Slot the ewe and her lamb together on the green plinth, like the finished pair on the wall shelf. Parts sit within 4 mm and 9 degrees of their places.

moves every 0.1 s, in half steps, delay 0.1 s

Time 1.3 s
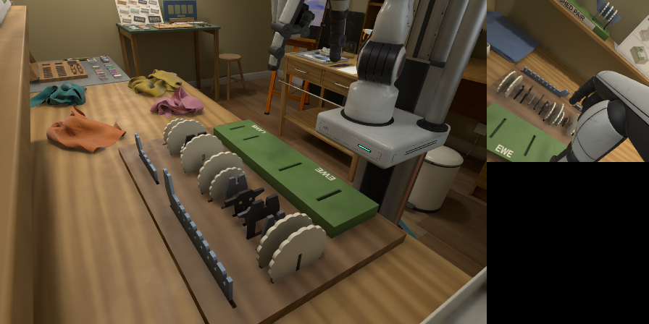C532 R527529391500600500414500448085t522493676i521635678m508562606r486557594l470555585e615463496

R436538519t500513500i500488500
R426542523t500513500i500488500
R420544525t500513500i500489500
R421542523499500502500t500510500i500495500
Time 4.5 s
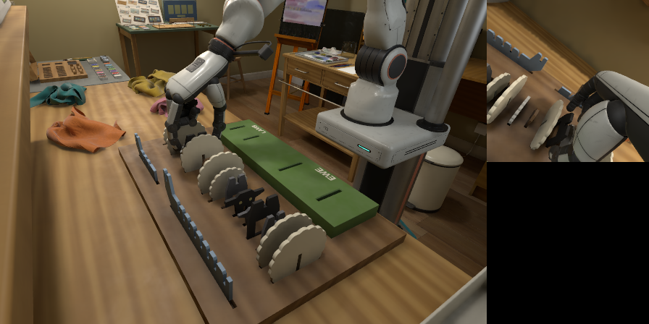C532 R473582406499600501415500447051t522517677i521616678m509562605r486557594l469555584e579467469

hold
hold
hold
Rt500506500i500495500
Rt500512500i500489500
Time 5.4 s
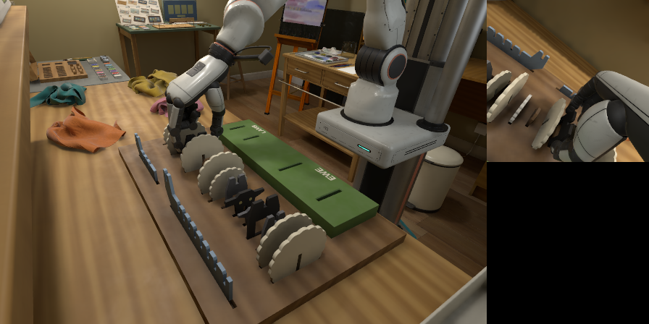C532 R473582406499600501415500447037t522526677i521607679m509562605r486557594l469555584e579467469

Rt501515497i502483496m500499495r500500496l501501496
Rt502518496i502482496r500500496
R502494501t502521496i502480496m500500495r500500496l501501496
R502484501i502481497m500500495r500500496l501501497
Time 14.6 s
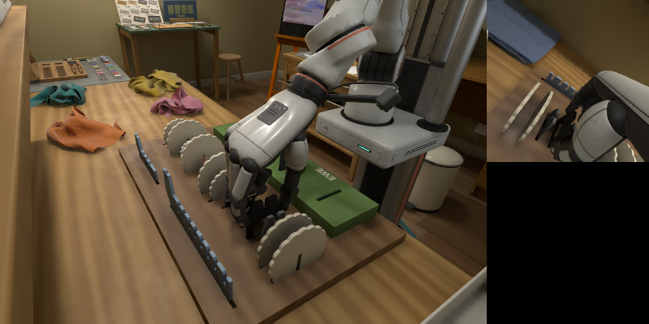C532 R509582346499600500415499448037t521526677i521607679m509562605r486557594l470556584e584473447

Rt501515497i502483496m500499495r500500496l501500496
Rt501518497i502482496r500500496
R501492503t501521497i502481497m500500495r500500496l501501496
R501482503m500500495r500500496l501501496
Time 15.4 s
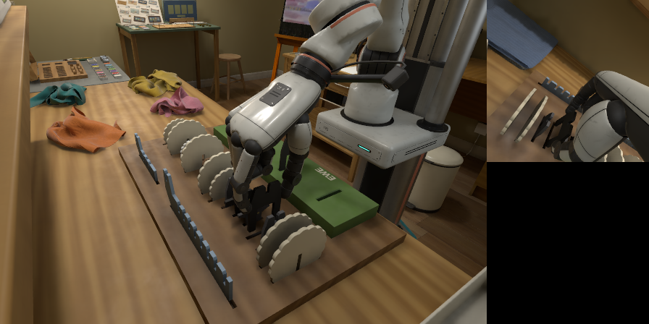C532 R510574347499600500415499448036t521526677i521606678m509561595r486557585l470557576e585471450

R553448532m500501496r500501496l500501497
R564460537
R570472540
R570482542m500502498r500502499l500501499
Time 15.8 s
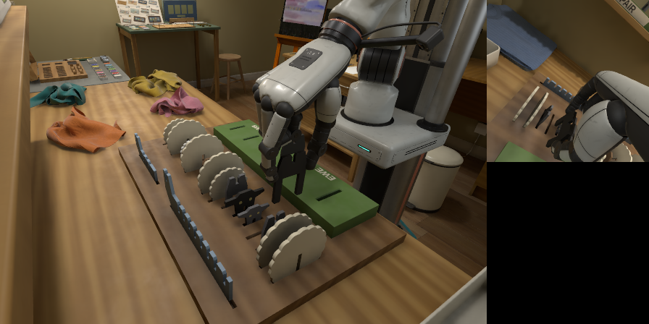C532 R521563353499600499415498448037t521526677i521606678m509562591r486558581l469559573e593466460

R572490543
R572496543
R566512538r499502499
R552528531
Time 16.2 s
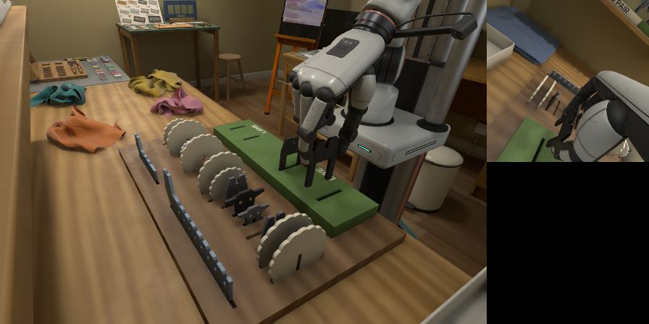C532 R537562362498600499415498448037t521526677i521606678m509564589r486560580l469559573e601463472

R532536521
R515532510
R504520504
R499508502
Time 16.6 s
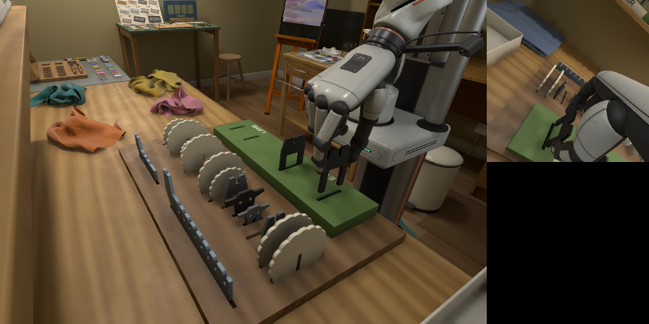C532 R543569365499600500415499448037t521526677i521606678m509564589r486561580l469560572e603462476

R499502502
hold
R501498503
R501500503
R501508503499502497500
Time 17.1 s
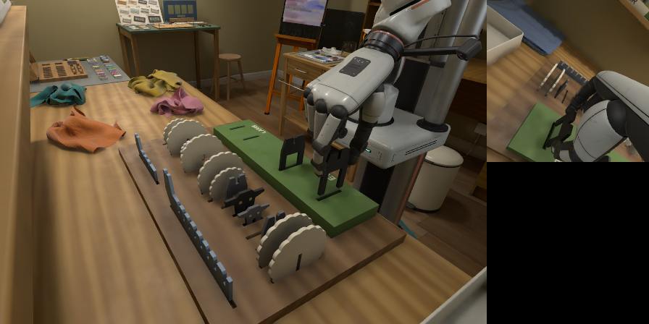C532 R543569365499600500415499448037t521526677i521606678m509564589r486561580l469560572e602462475

R499514502
R499518502
R502518501
R502520501
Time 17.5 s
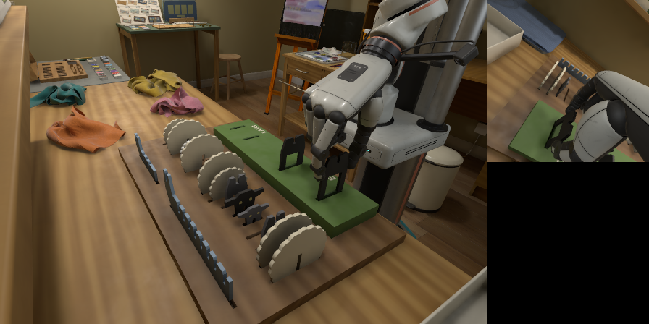C532 R543572365500600500414500448037t521526677i521606678m509564589r486561580l469560572e602462474

R499514502
R499506502
hold
hold
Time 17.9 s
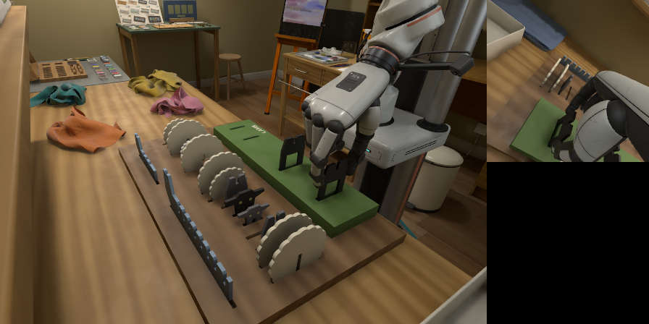C532 R543575365500600500414500448037t521526677i521606678m509564589r486561580l469560572e601463472

hold
hold
R499500502
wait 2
Rt501510499i501490499
Rt500501500i500499500
Rt500499500i500501500
Rt500499500i500502500
Rt500498500i500502500
R499500502t500498500i500502500
Rt500492500i500508500m500498506r500497504l501497503
Rt500493500m500497510r501495505l500498504
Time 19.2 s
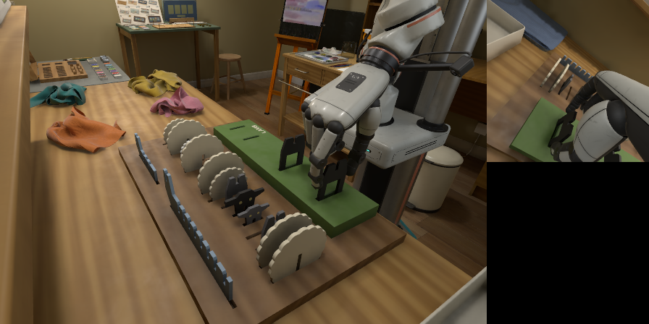C532 R543576365500600500414500448042t521523677i521609678m509564589r486561580l469560572e601463472

Rt500495500i500505500m500497511r500498509l501497508
Rm500500509r500499505l500500505
Rm500501506r500500504l501499503
Rm500501504r500500503l500500502
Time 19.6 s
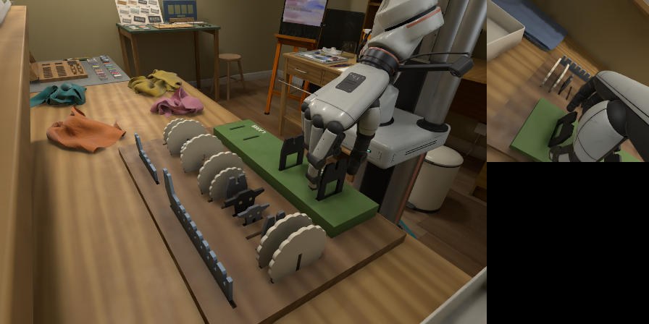C532 R543576365500600500414500448050t521517677i521616678m509561601r486557588l469556579e601463472

R501492503r500500503l501500502
R501482503m500500501r500500503l501500502
R497462501m500500501r500500503l501500502
R495442497r500500503l500500502
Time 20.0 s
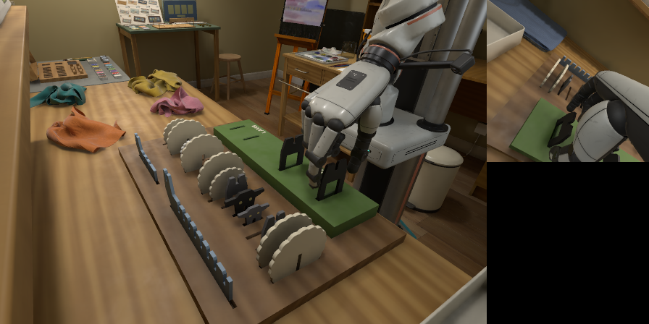C532 R543574365500600500414500448051t521517677i521616678m509562605r486557591l470556582e602463473

R485432490l500500502
R470434476l500499502
R454454463
R441482452
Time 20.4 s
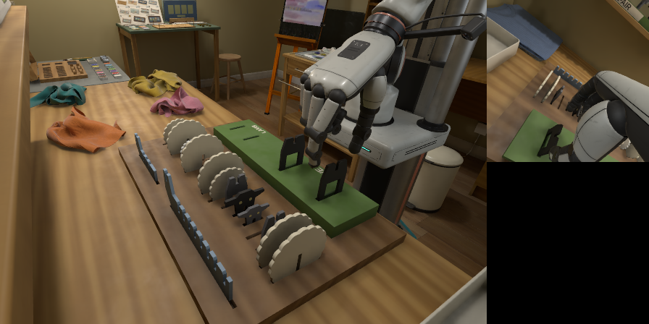C532 R539561362500600499414500448051t521517677i521615678m509562605r486557594l469556584e602462474

R437506448
R435522447499498502500
R438534450
R440542454498500504500
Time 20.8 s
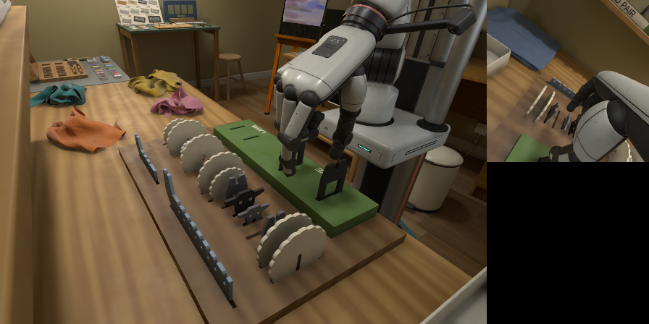C532 R526561351501600501415501448051t521517677i521615678m509562605r486557594l469555585e595465461

R448552460
R458564468
R471568478
R485564490
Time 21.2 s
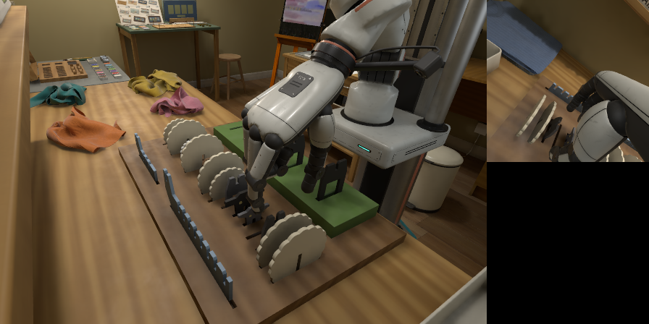C532 R515572341500600501415501448051t521517677i521615678m509562605r486557594l469555585e587471448

R496550498
R502536501
R502518501
R501506503
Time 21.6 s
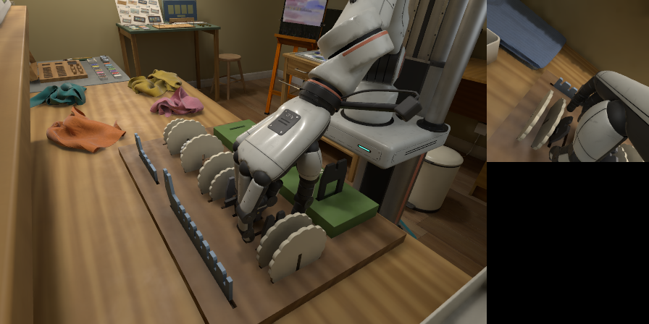C532 R513584339500600500415500448051t521517677i521615678m509562605r486557594l469555585e584475443

hold
hold
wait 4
R501496503
hold
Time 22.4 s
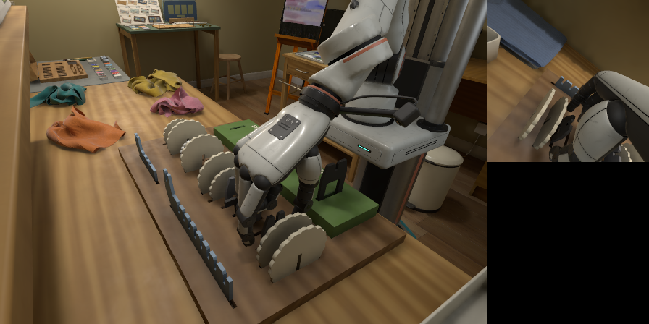C532 R513585339499600500415499448051t521517677i521615678m509562605r486557594l469555585e584475443

hold
hold
Rt500506500i500495500
Rt500511500i500489500
Rt500512500i500488500
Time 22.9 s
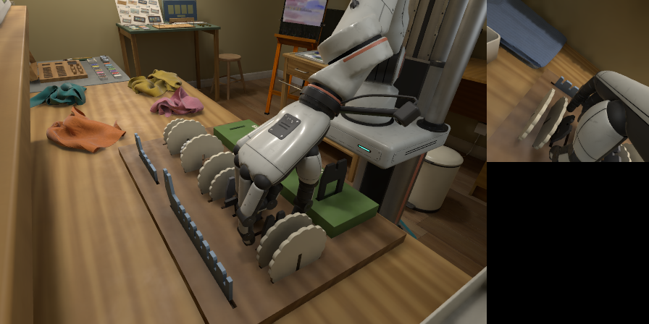C532 R513585339499600500415499448047t521519677i521613678m509562605r486557594l469555585e584475443

Rt500511500i500487500
Rt500510500i500486500
Rt500510500i500486500
Rt501506500i501490500
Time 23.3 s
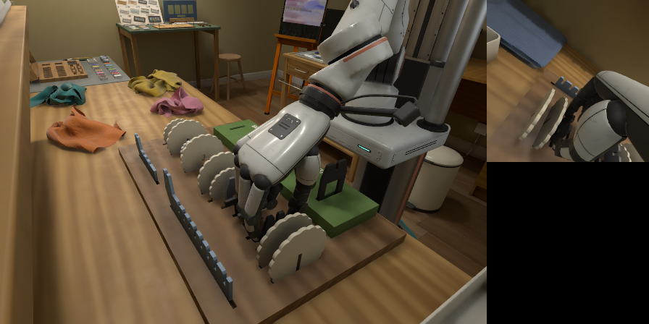C532 R513585339499600500415499448027t521532677i521598679m509562605r486557594l469555585e584475443

Rt501506498i501492497m500500499r500500499l501500499
Rt501513496i502486495m500500495r500500496l501501496
Rt502520495i503481494
R501492503i503483495m500500495r500500496l501501496
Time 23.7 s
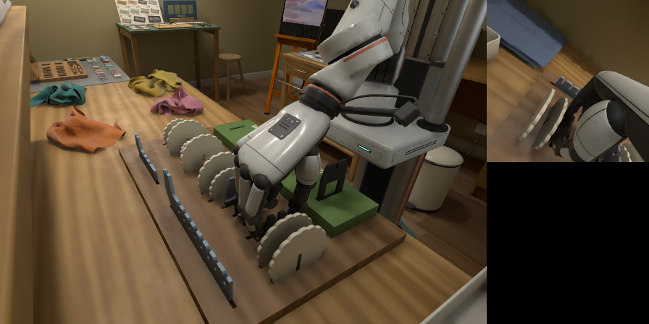C532 R513585339499600500415500448026t521532677i521596678m509562603r486557592l470556583e584475443

R501482503t501520496i502482496m500500496r500500496l501501496
R500464504m500500496r500500496
R500446509m500500496r500501496l500501497
R500434527t502520496i503481495m500500496r500501496l500501497
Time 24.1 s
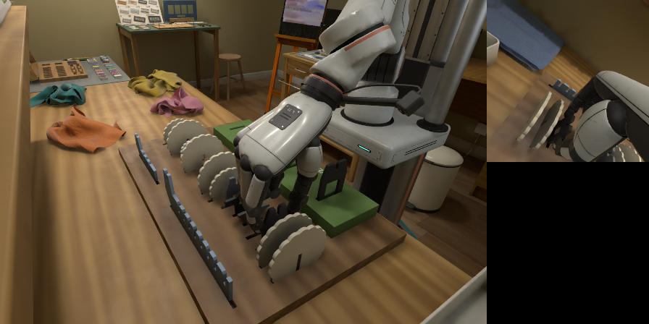C532 R513580340499600500415499448025t521532676i521596678m509562597r486557587l470557578e584474444

R498432553m500500496r500501496l500501497
R495444576m500500496r499501496l500501497
R492458590m500500496r499501497l500501497
R492472595
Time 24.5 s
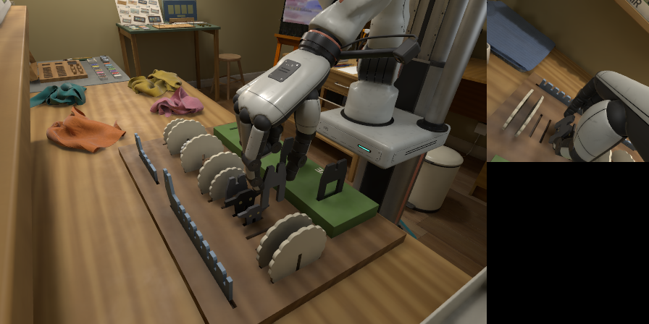C532 R512567352499600499415499448025t521532677i522596678m509562592r486558582l470558574e589468455

R491478597m500502498r500502498l500501498
R492482599
R492484599
R492488599m500500499r499502499
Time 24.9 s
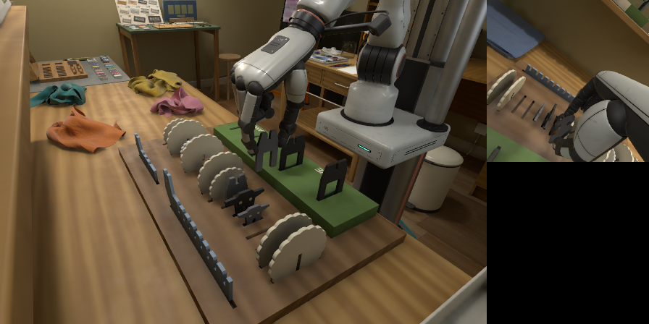C532 R510562373499600499415499448026t521532677i522596678m509564589r486560580l469560572e595463470

R491490597
R493494597
R492496599
R493498597
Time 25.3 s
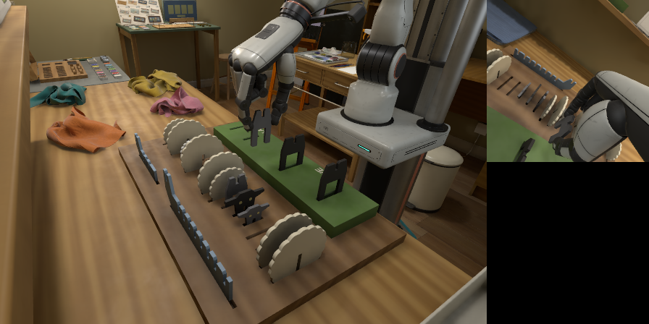C532 R509561393499600499415499448026t521532677i522596678m509564589r485561579l469560572e604462482

R492502599
R490510598
R491518597
R493528584
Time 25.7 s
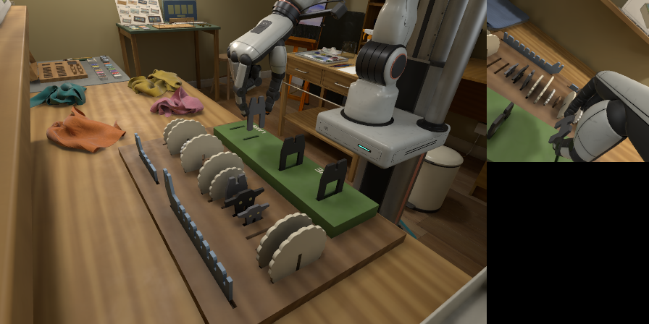C532 R507562414499600499415499448026t521532677i522596678m509564589r485561579l469560572e614462489

R495538563
R496540538
R498532517
R499518506
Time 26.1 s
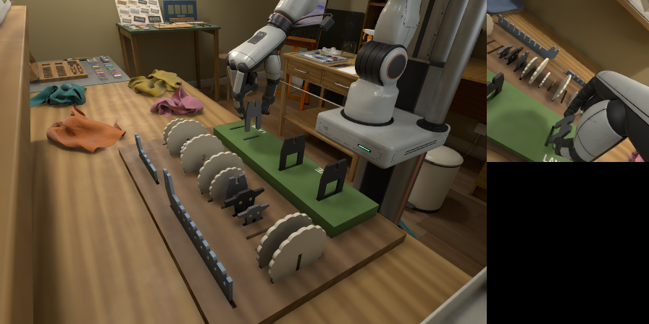C532 R506570426500600499415499448026t521532677i522596678m509564589r485561579l469560572e617463489

R499508502502500501500
hold
hold
hold
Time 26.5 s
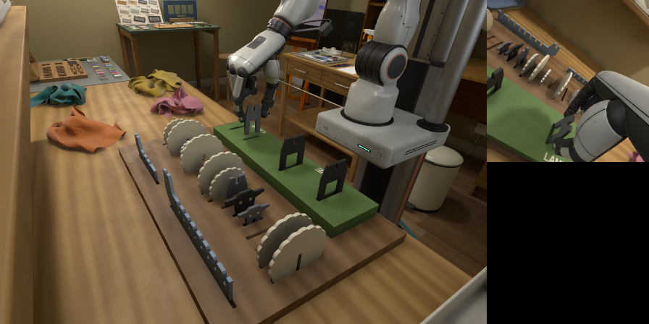C532 R506571426499600500415499448026t521532677i522596678m509564589r485561579l469560572e616462488

hold
hold
R501500498
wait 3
R499506502
